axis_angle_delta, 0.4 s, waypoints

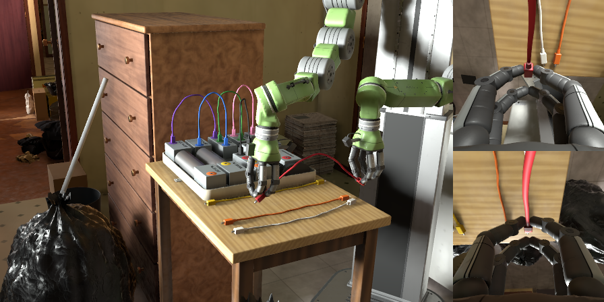R 616 -186 113, 8 -4 -100, 52 85 1, 2, tips 18 -9 146, 18 9 146, -18 7 146, -18 -4 146. L 315 0 101, -2 1 -100, -49 -87 0, 9, tips 18 12 147, 18 -13 147, -18 -6 144, -18 6 144. Base. Camera 1697 431 636, -79 -53 -31, -56 83 0

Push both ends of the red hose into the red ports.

right position: -1.1 -1.8 6.8; rotation: 0.44 0.67 -0.60 6.4; gripper: 0.0; thumb: 0.0 1.7 -0.8; index: 0.0 -2.3 -1.2; middle: 0.0 -2.3 -1.4; ring: 0.0 2.4 -1.5
left position: 0.2 -0.1 -6.8; rotation: 0.50 0.85 -0.13 7.3; gripper: 0.0; thumb: 0.0 -1.4 -0.7; index: 0.0 2.0 -0.9; middle: 0.0 1.4 -0.7; ring: 0.0 -1.4 -0.7
base: 0.0 0.0 0.0
